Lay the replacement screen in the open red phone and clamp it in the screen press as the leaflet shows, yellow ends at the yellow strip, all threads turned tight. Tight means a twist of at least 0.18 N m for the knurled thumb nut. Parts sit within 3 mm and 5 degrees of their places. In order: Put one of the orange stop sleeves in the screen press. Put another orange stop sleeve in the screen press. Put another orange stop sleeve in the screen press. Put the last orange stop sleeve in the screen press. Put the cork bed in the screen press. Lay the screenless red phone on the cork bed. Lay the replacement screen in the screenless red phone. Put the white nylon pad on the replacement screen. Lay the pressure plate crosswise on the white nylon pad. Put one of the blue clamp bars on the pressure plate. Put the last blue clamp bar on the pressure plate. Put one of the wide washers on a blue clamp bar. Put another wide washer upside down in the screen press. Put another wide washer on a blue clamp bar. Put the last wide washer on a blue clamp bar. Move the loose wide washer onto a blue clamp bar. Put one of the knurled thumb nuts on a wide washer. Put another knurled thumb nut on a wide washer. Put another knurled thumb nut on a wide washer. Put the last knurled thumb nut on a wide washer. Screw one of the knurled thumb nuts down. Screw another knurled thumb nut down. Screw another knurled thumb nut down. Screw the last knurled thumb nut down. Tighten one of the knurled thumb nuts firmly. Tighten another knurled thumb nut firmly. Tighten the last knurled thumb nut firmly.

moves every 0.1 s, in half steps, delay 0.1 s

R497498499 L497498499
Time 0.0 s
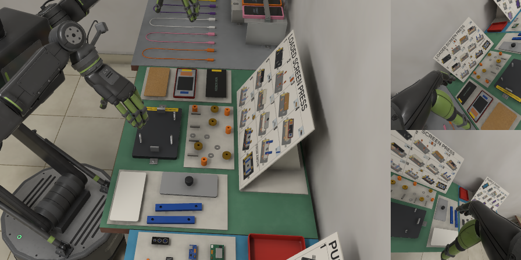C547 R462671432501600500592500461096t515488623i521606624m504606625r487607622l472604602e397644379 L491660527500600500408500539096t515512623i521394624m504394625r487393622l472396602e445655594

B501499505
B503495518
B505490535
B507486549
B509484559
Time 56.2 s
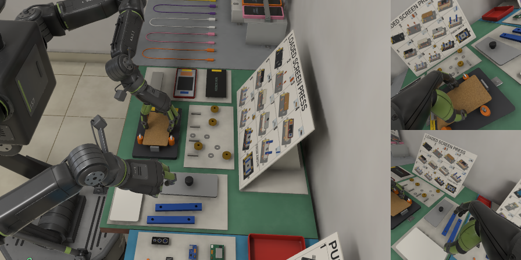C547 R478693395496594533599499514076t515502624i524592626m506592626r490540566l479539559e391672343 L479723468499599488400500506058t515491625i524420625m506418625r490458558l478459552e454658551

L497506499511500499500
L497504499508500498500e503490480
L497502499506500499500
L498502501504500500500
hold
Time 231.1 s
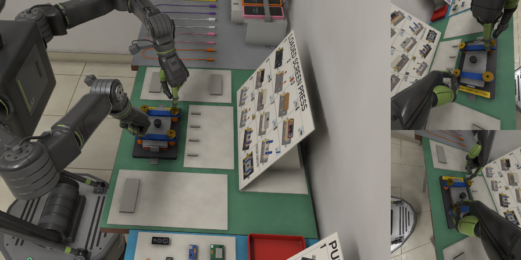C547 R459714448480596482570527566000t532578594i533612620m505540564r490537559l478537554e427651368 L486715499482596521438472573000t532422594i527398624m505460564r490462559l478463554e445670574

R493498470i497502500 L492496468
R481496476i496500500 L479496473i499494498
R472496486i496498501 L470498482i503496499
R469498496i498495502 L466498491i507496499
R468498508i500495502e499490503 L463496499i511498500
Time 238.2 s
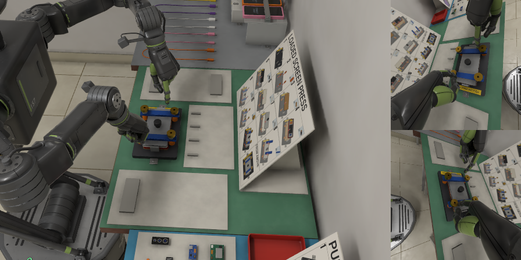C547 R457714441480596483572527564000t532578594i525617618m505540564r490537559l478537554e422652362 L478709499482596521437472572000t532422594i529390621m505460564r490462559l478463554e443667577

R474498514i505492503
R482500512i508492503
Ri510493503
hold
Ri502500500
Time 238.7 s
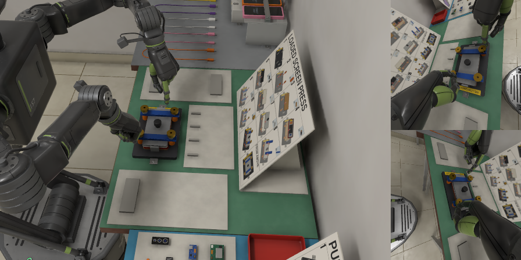C547 R453714443480596483572526564000t532578594i528607622m505540564r490537559l478537554e422652362 L477709499482596521437472572000t532422594i529390621m505460564r490462559l478463554e443667577

Ri500504499
Ri499505498
L499498498
Ri499504499 L499498498
hold
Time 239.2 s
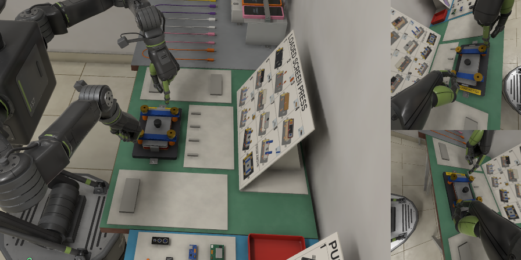C547 R453715443480596482571527565000t532578594i529607622m505540564r490537559l478537554e422652363 L478709499482596521437472572000t532422594i529390621m505460564r490462559l478463554e443667576

Ri499504499
Ri499504498
R498496501
R488496502i499505498 L499498498
R480494504i499505498
R483484502i500502499e493486499
R496472500i500499501 L495498498
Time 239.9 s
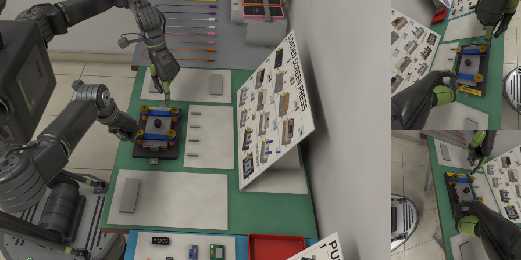C547 R451714443480596482571527565000t532578594i528612620m505540564r490537559l478537554e422651362 L478709499482596521437472572000t532422594i529390621m505460564r490462559l478463554e443667576

R523470501i501498501 L476498497e496490502
R552474499 L455498492
R575484501 L448500492
R591496501 L450502491
R599502499e536506533 L468502495
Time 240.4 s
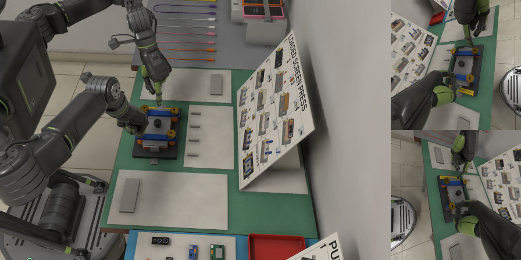C547 R460708443480596482571527565000t532578594i529610621m505540564r490537559l478537554e424649365 L470709497482596521437473572000t532422594i529390621m505460564r490462559l478463554e442666577

R597502498e535506536
R583502499e531508533 L496498500
R564502500
R534500500
R509498500
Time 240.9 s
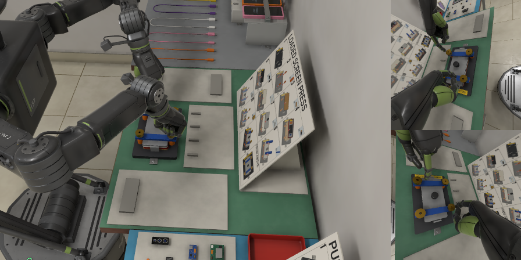C547 R485709443479596482571527565000t532578594i529610621m505540564r490537559l478537554e433652374 L466709497482596521437472572000t532422594i529390621m505460564r490462559l478463554e442666578

hold
hold
R498510501 L500510500
R499522503 L498522501
R496524502 L498526501
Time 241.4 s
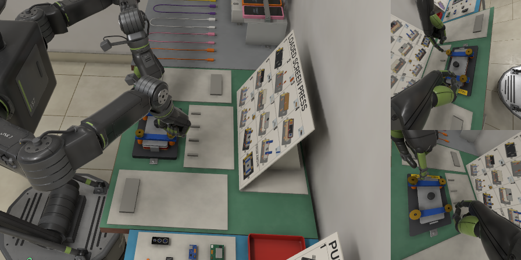C547 R486709443480596482571527565000t532578594i529610621m505540564r490537559l478537554e433652375 L466710497482596521437472572000t532422594i529390621m505460564r490462559l478463554e442666578

R496520500 L497520499
R488510499 L488510499
R481502499 L481502499
R479498491 L479498491
R479498482 L479498482
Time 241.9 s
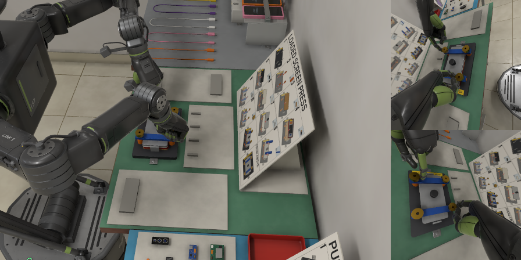C547 R484714443480596482571527565000t532578594i528612620m505540564r490537559l478537554e433654373 L464715497482596521437473572000t532422594i528389621m505460564r490462559l478463554e442669578

R474498482i501496502 L476498481
R469496489i501495502 L468498487
R468496504i502494502 L466498500i503504502
R470496516i503495502 L471498513
R478498527 L482498526i501506503
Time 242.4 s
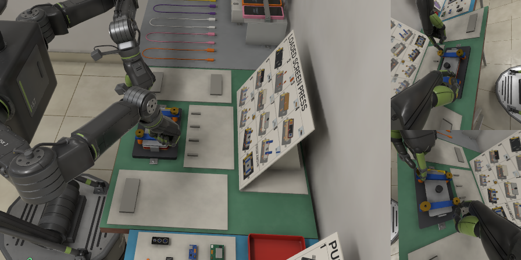C547 R478714440480596483572526564000t532578594i525607622m505540564r490537559l478537554e429654369 L457715494482596521437473572000t532422594i530387620m505460564r490462559l478463554e442668578

R492498532i504501500 L493498529i499505502
R506500528i502501499 L506498528i498503501
R517500523i502503498 L517498523
R523498513i500502499e513494520 L523498513i498500500
R526498502i500505498 L526498502i498499500
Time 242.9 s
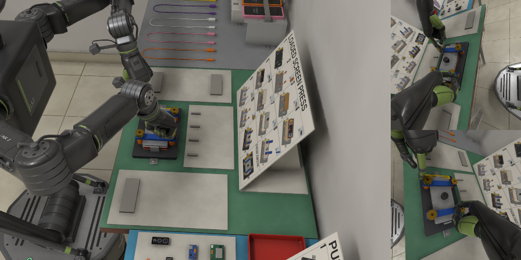C547 R477714447480596482571527565000t532578594i531603623m505540564r490537559l478537554e433653373 L457715500482596521437473573000t532422594i530394623m505460564r490462559l478463554e438669583

R526498489i499504498 L525498491i498498499e510492488
R520498478i499504499 L519498481i498497499
R509498470i498501500 L508498473i499497499
R498498467i497501500 L496498468i501495498
R487498471i496498501 L484498470i502492497
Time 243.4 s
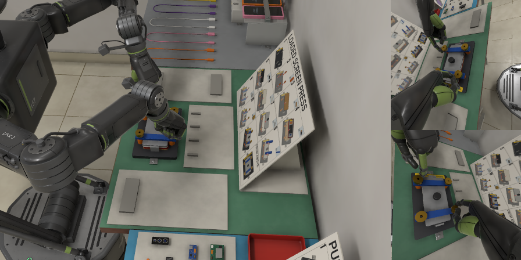C547 R484714445480596483571527565000t532578594i533614619m505540564r490537559l478537554e433654374 L463715498482596521437472572000t532422594i526396624m505460564r490462559l478463554e441668580

R476496477i495494503 L473498476i503493498
R468496487i497492504 L468498487i504496498
R466498500i500490504 L466498500
R469498514i501493503 L471498513i504503501
R477498526i503496502 L481498524i503504502
